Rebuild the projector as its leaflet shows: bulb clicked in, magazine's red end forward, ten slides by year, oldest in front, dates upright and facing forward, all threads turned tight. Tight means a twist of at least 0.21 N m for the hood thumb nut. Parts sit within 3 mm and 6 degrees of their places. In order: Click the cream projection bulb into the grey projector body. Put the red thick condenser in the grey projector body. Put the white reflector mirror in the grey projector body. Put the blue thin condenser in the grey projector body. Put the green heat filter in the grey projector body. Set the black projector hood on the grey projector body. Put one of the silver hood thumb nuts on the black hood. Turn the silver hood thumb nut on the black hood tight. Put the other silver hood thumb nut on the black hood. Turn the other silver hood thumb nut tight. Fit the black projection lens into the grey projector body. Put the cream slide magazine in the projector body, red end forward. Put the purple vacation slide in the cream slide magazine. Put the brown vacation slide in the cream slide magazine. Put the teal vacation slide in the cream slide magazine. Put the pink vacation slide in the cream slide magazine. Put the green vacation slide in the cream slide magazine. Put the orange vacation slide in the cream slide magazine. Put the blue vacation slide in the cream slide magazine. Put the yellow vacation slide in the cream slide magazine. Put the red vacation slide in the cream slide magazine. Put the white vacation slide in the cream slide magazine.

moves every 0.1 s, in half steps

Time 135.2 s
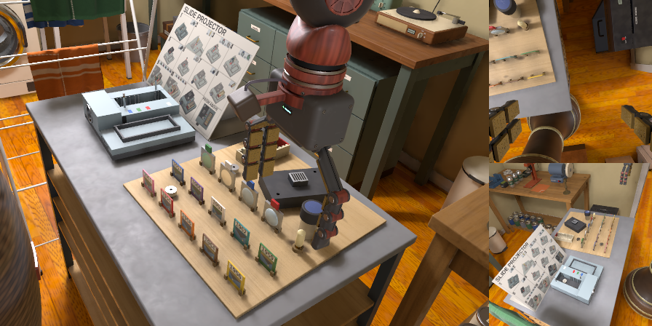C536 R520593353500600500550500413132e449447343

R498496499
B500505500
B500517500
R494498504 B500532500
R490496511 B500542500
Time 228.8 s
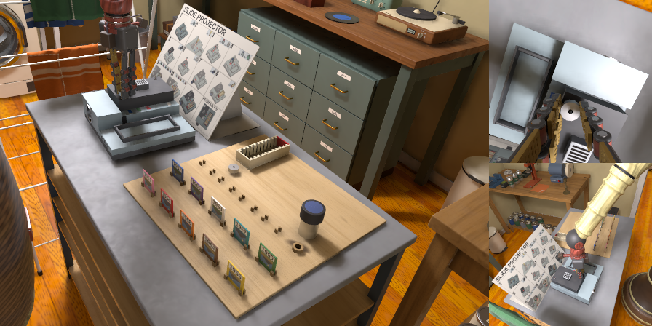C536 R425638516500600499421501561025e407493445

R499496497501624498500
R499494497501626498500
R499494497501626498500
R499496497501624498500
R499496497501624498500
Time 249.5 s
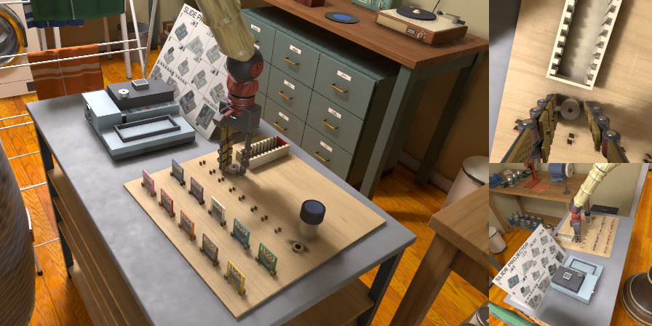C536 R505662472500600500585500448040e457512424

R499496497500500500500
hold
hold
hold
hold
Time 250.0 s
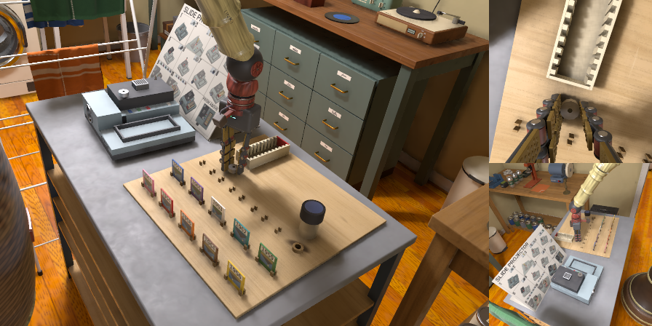C536 R505662472500600500585500448026e457512424

hold
hold
hold
R495472502500496500500
R489450508500490500500
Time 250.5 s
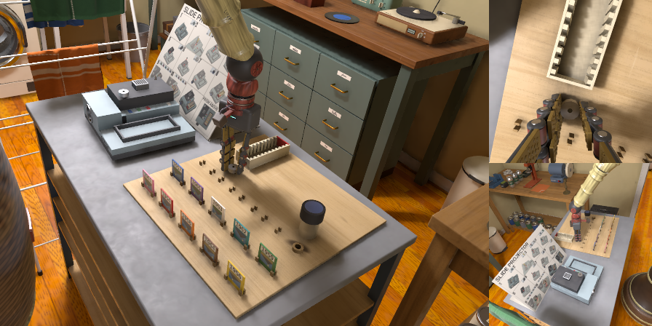C536 R505661472500600500586500449025e457511424

R475446528500468500500
R459464542500444500500
R452472557500432500500
R451474560500430500500
R448474561500428500500
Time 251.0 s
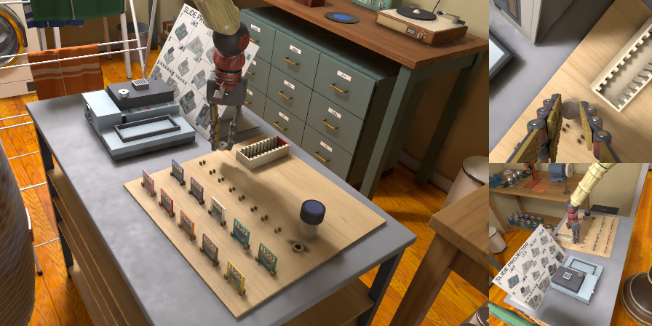C536 R497652482500600500599500486025e449504429

R447474559500428500500
R450474558500430500500
R450474558502430501500
R450474558502430501500
R449474560502428501500
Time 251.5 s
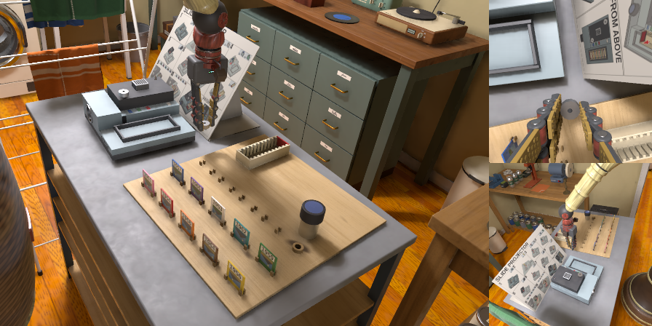C536 R482646499500600500584500554025e440503436

R449474560500428500500
R449474560500430500500
R449472560500430500500
R450474558500430500500
R448474557502428501500
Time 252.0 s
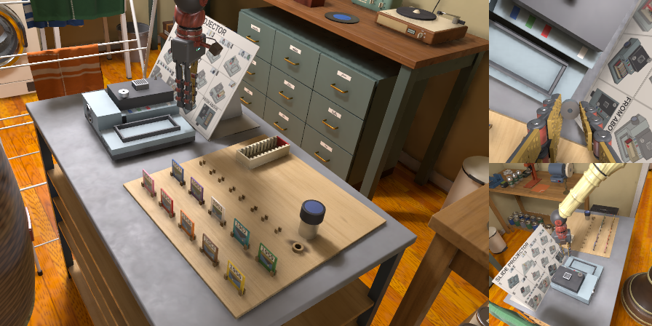C536 R469640515500600499536500593025e431503443

R449474560502428501500
R449472560502430501500
R450474558500430500500
R450474558500430500500
R450474558500428500500
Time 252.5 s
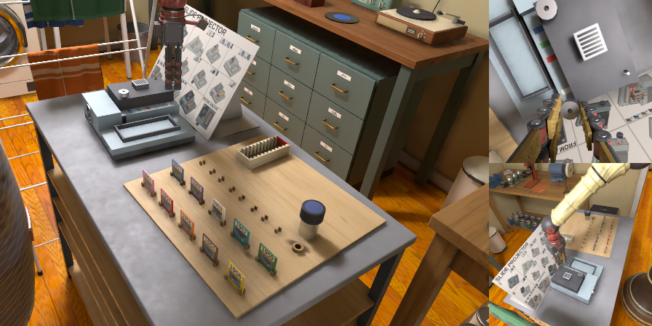C536 R457635530500600499479501598025e423506449

R450474558502430501500
R450474558502432501500
R453476551502436501500
R458480544502444501500
R472492531502460501500
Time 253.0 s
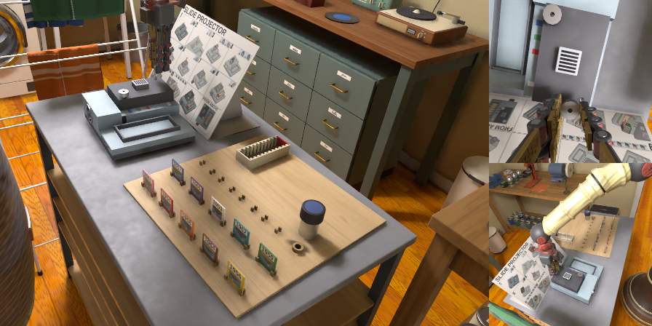C536 R443629546500600500424500565025e416512455

R481506520500474500500
R491516505500488500500
R496516500
R500508496502500501500
hold
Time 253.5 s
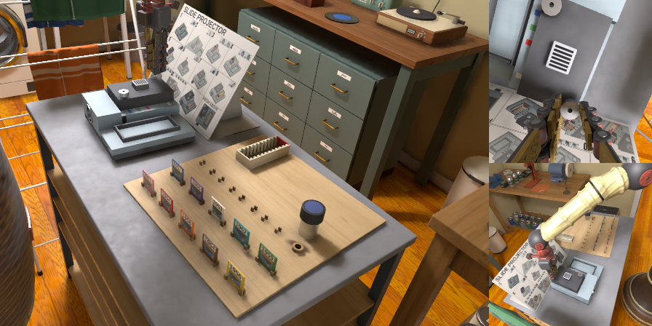C536 R441633549500600499417500555025e414517457

hold
hold
R497496496
hold
hold
R498494495
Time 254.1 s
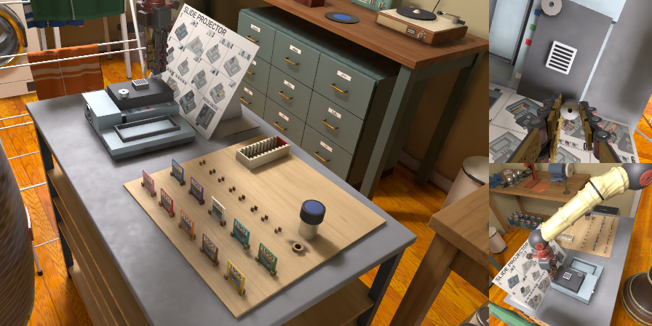C536 R441633549500600500417500555025e414517457

hold
hold
hold
R498498495
R498500495501500498500
R501502494
